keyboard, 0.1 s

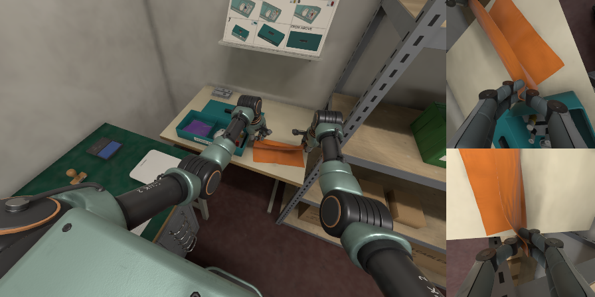R 370 598 517, 15 93 35, 20 -37 91, 0, tips 0 -2 145, 12 5 148, -12 5 147. L 170 595 565, 33 92 21, -73 39 -56, 0, tips 0 5 146, 12 -2 147, -12 -6 148. Base. Head 22 50. Camera 1490, 0 77 64, 100 0 0

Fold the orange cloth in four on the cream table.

R> d3 r4 w12 i3 e1 l1 L> d3 r4 w12 i1 q3 l2
